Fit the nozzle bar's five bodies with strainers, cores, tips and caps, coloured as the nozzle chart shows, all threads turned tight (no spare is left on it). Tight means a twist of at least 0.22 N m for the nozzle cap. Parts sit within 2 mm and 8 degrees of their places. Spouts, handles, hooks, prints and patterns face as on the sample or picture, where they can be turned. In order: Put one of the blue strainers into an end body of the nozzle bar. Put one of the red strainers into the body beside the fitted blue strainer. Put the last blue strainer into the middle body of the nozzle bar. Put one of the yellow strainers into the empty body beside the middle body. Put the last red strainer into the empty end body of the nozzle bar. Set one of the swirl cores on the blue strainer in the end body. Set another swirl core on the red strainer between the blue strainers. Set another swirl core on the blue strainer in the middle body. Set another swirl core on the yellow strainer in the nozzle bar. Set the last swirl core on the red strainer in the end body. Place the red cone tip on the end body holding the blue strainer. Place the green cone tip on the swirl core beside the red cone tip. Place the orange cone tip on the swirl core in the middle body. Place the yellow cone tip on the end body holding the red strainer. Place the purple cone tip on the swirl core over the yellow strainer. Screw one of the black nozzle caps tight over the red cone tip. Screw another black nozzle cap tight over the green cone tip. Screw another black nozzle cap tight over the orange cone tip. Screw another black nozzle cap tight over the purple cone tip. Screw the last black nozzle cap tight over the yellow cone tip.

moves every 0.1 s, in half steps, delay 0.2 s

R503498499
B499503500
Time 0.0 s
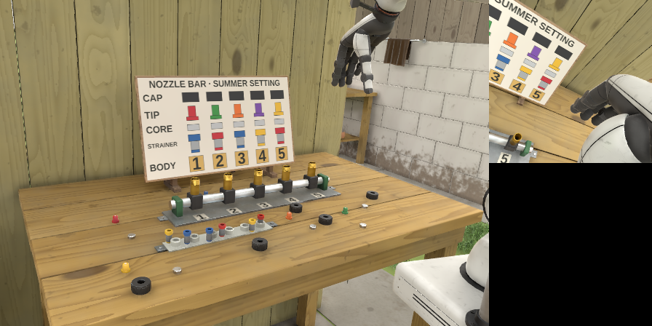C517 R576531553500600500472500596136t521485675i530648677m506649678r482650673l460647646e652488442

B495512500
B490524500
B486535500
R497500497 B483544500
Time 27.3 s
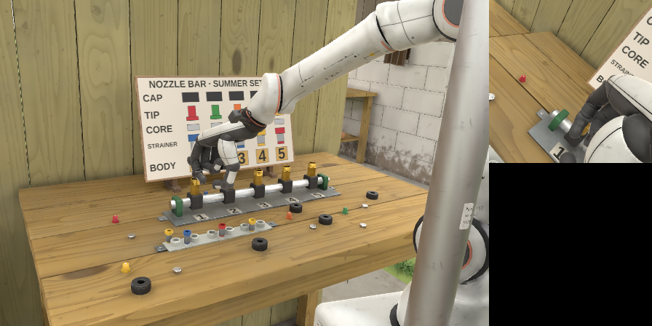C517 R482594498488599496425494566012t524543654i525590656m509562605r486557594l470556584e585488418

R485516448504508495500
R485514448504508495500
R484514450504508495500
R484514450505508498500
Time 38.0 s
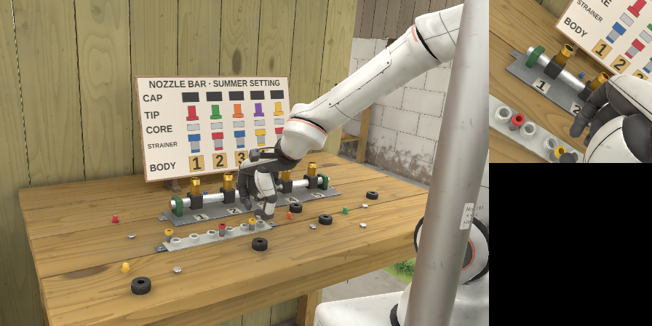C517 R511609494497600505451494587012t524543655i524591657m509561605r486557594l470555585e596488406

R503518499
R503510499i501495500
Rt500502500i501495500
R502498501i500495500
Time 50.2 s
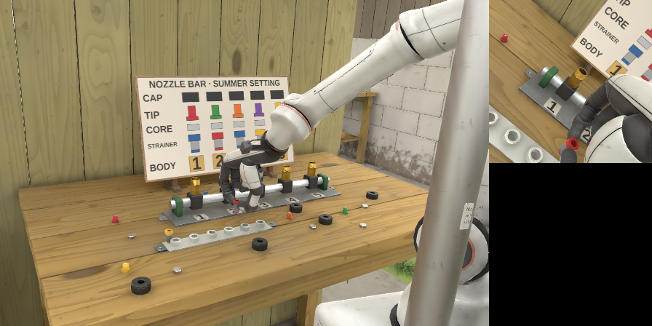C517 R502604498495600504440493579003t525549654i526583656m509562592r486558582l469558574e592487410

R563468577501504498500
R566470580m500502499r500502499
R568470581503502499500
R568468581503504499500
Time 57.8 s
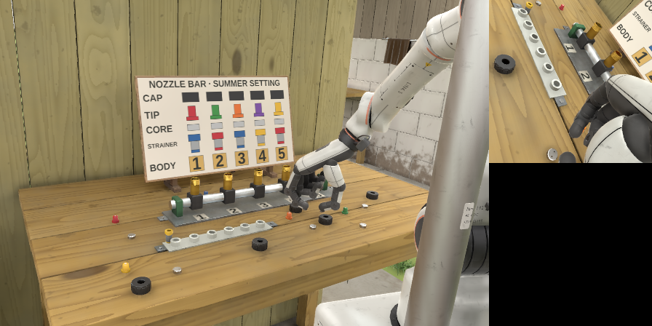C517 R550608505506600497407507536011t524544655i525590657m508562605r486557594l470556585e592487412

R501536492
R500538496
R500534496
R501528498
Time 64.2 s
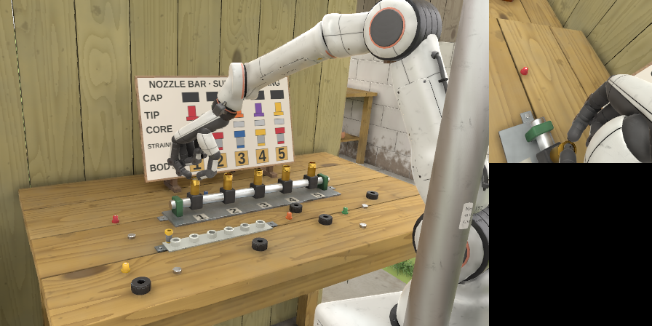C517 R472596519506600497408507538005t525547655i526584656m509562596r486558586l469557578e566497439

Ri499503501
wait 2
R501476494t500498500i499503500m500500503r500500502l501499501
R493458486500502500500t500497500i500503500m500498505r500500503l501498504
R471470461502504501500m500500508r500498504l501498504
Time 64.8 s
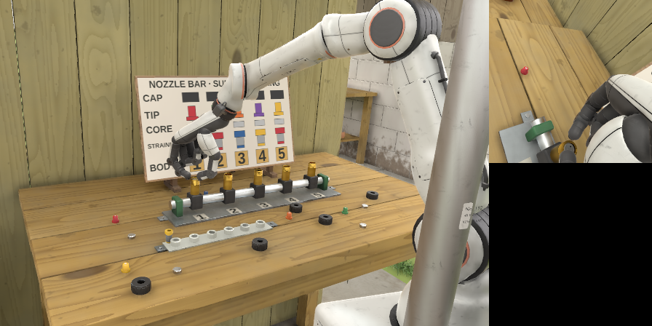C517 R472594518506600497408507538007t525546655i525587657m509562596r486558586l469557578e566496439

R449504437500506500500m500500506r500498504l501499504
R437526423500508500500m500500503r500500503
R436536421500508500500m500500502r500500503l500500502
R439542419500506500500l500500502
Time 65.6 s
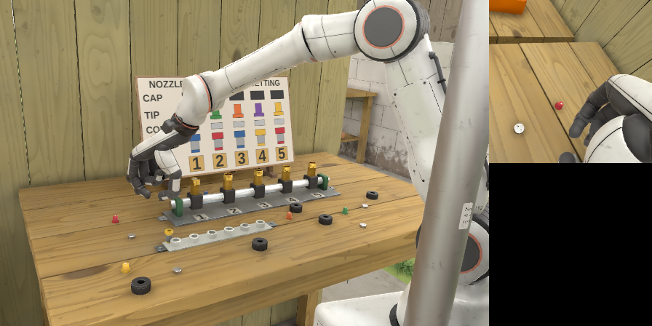C517 R449602492506600497412507546011t525543655i525590657m509562605r486557593l469555585e559497432

R471520461499504502500
R485508478
hold
hold
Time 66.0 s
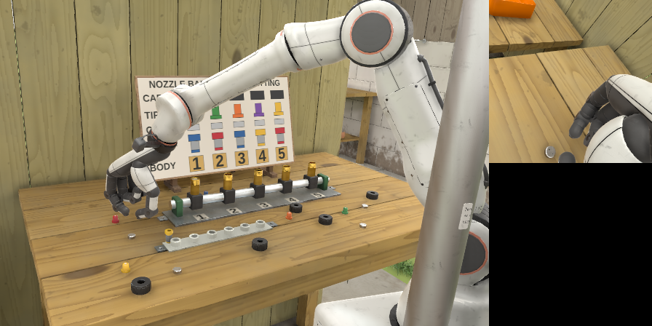C517 R440608480506600496413507549011t525543655i525589656m509562605r486557594l469555585e552499429

hold
R502510496
R501522492
R499532491
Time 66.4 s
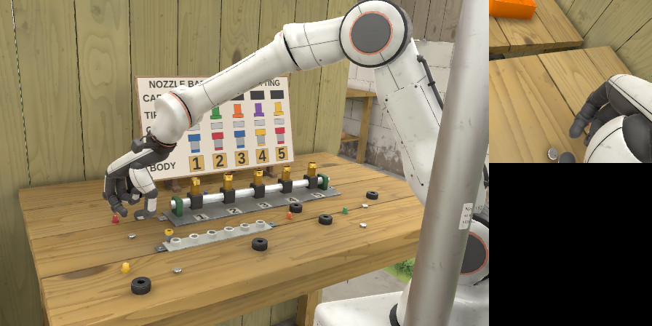C517 R440608480505600496413507549011t525543655i525589656m509562605r486557594l469555585e553499429

R501532494
R502532496502500501500
R503528499t500503500i500497500
R502520501t500505499i500495500
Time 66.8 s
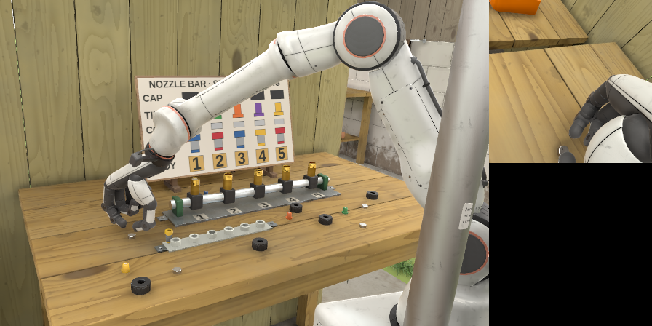C517 R439616479506600496413507549011t525543655i525589656m509562605r486557594l469555585e550501430

R502514501t500505500
Ri501495500
Rt500502500i501495500
Rt500502500i501495500
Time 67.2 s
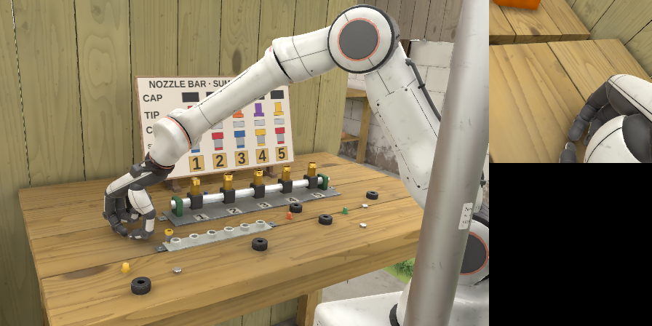C517 R439620479505600497413506549004t525548655i525585657m509562605r486557594l469555585e548502431

R503498499t500503500i500495500
Rt500500499i500499499
Rt500503498i500497498m500500497r500500497l501501497
Ri501496497m500499495r500500496l501501496
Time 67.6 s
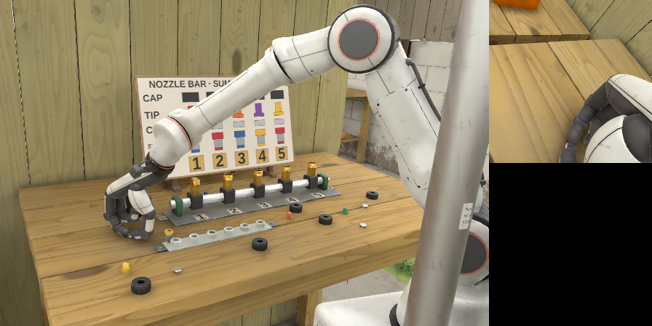C517 R439620479505600497413506549002t524549656i526582658m509562605r486557594l469555585e549502431

Rt500504498r500500496
R503496499t501505498i501495498m500500495r500500496l501501496
R503490499m500500495r500500496
R502480501r500501496l501501497
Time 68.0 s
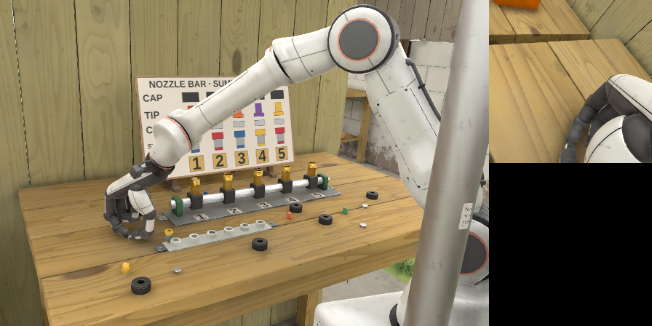C517 R439620479505600497413506549002t524548655i526581657m509561600r486557589l470556581e549502431

R507466505m500500496r500501496l500501497
R515454511m500500496r500501496l500501497
R531446529
R549444547500502500500m500501496r499501496l500501497
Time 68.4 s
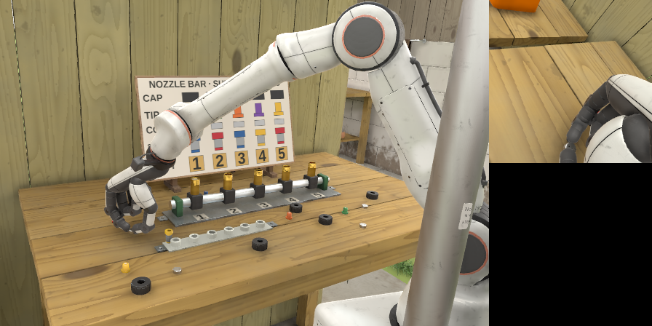C517 R441614480505600497413506549002t525548655i526581657m509562594r486558584l470558576e552500430

R560442558
R563442562
R565446561m500502498r500502498l500501498
R567446563
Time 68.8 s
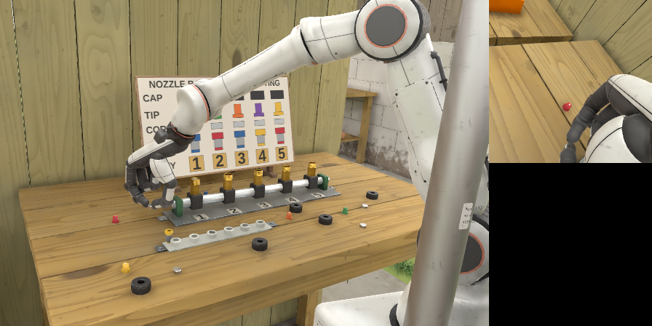C517 R451603490504600497414505550002t525548655i526581657m509562591r486559581l469559573e559496430

R567448563499502497500
R569450567
R569454567
R569456568
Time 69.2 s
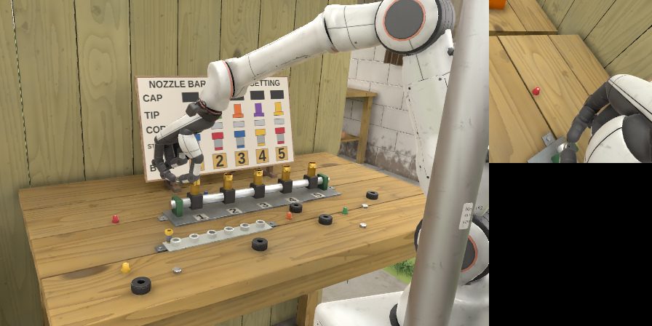C517 R465592505505600497414506551003t525548655i526581657m509564589r486560579l469560572e567493430

R570458569500502500500
R571464567
R568480566
R565500562
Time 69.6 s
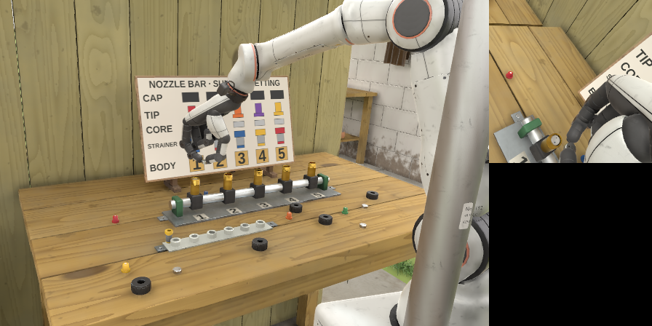C517 R482582521504600496414506551003t525548655i526581657m509564589r486560579l469560572e574492433

R550510550
R536510533501502498500
R520506515
hold
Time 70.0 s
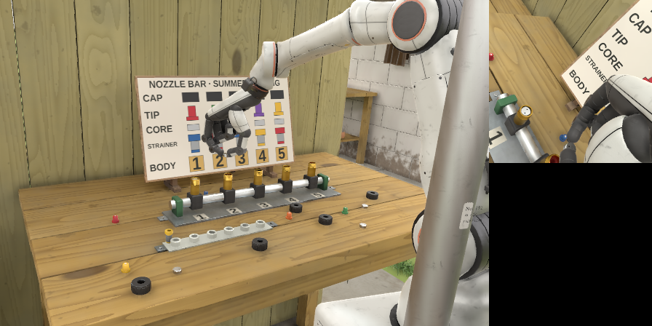C517 R493583533505600496415506552003t525548655i526581657m509564589r486560579l469560572e575493437

R503498499
hold
R503500499
R501510494
R499520491
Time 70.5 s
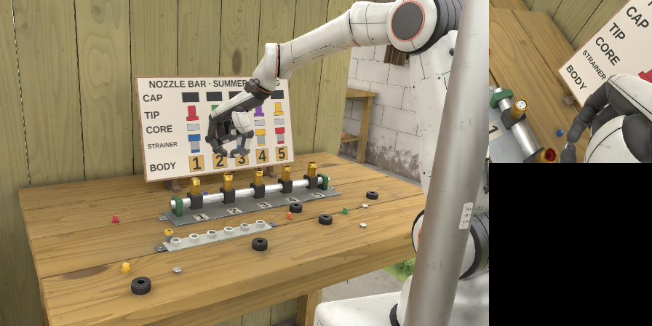C517 R494583533505600496415506552003t525548655i526581657m509564589r486560579l469560572e575494437

R499530491
R501534494
R502532496
R503526499
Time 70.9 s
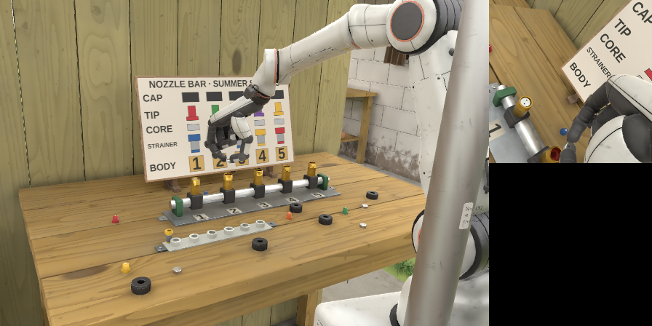C517 R493588532506600496415507552003t525548655i526581657m509564589r486560579l469560572e574494437

R503520499
R503514497t500504498i500497498
R501508498t500501499i500499499
Rt500499500i500501500
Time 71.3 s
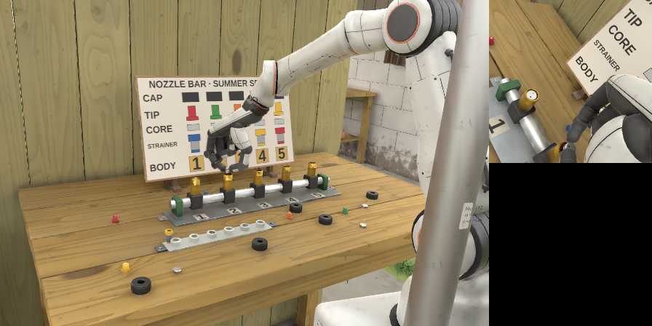C517 R493594532506600496415507552003t525548655i526581657m509564589r486560579l469560572e574494439

Rt500498500
Rt500498500i500503501
Rt500498500i500504500
Rt500499500
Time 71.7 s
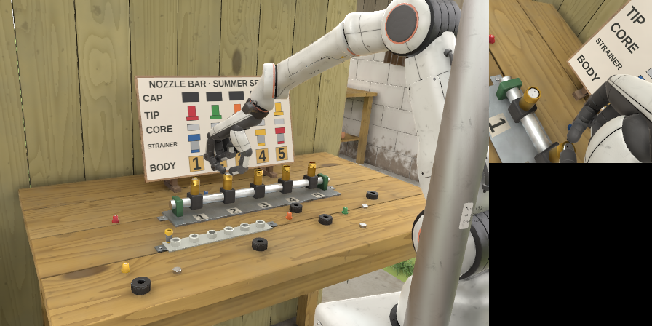C517 R493596532505600496415507552005t525547655i526581656m509564589r486560579l469560572e573494439

hold
Rt500501500i499502500m500498507r500500505l501498505
Rm500497510r500498505l500498504
Rm500497511r500497510l501497508
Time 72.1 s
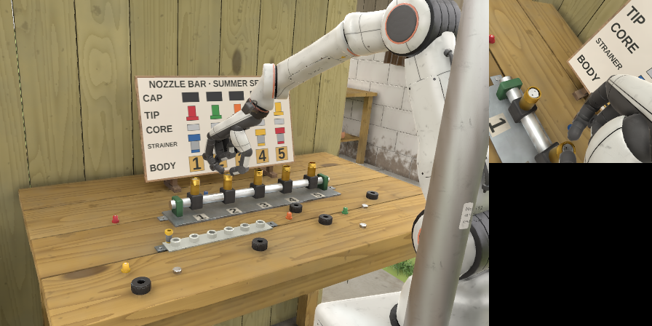C517 R493596532505600496415507552007t524546655i526585656m509564590r486560580l469559573e573495439

R503494497t500498500i500503500m500500509r500499506l500499504
R508478497t500497500i500503500m500500503r500500505
R517460496m500500503r500500503l500500502
R546464489500502500500m500500503r500499504l501500502
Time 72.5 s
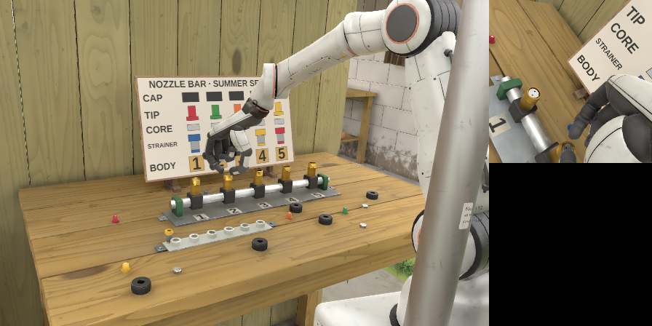C517 R493595532506600496415507552007t524546655i525588656m509561602r486558589l469557580e573494439

R580482482500504500500r500500503l501500502
R598500479500504500500r500500502l501500502
R603510477500504500500r500500501l500500502
R604518475498506499500l500499502
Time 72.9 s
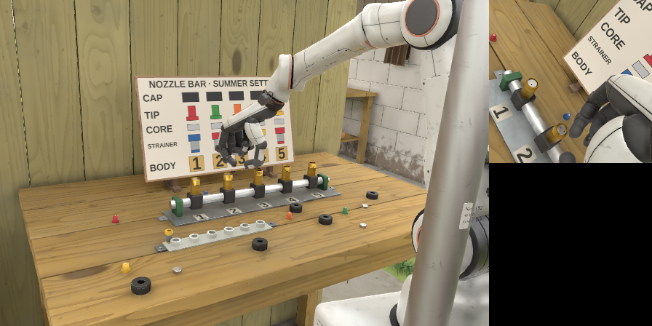C517 R505589529505600497416506554011t524544655i525590656m509561605r486557593l470557582e579491433

R604522475499506497500
R604524475499504497500
R603524477499504497500l501500501
R603524477497506497500
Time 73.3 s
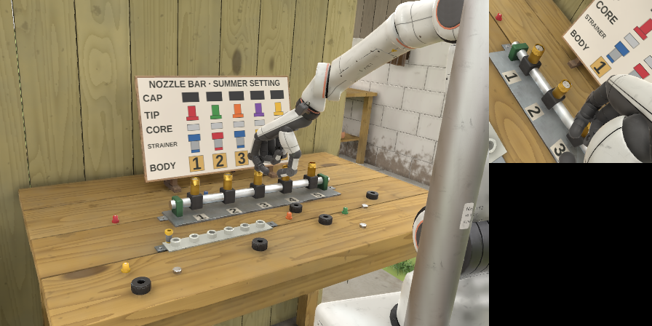C517 R527593524504600497418505557011t524544655i525590656m509561605r486557593l469556584e587488422

R602524476497506497500
R602524476499504497500
R602524476499504497500
R604524475499506497500
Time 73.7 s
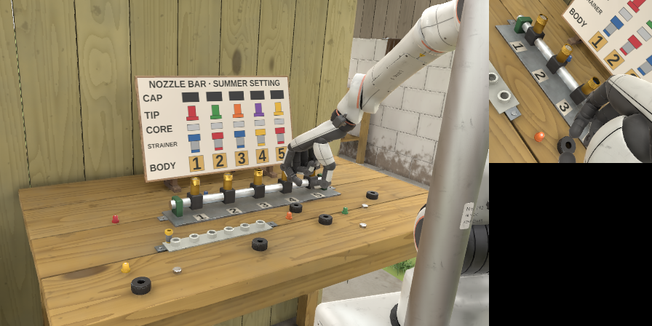C517 R549599519504600497420505560011t524544655i525590656m509561605r486557594l470556585e591488414

R603524477
R598524479497504497500
R589524479497504497500
R571522482497504497500
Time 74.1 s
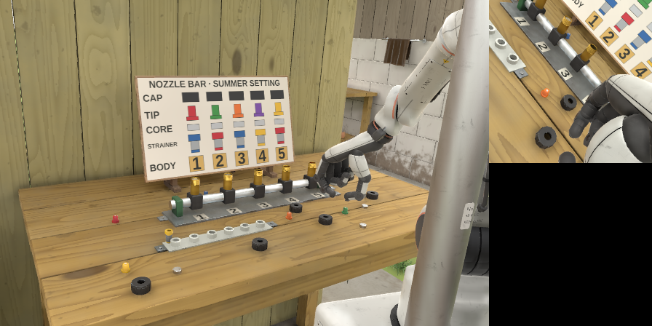C517 R574604513504600497423505563011t524544655i525590656m509561605r486557594l470556585e592487409

R550516489
R527510494
R510504498499500497500
hold
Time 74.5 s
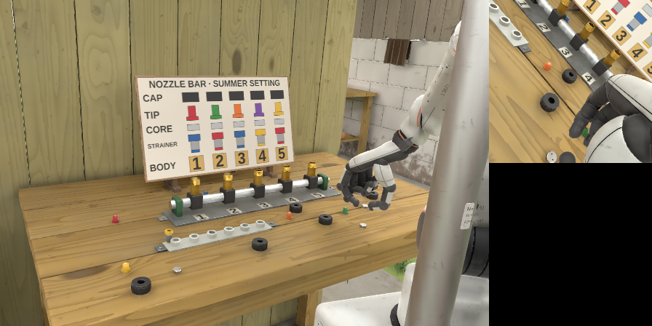C517 R585608510504600496424506565011t524544655i525590656m509561605r486557594l470556585e592487410

hold
hold
hold
R498500499
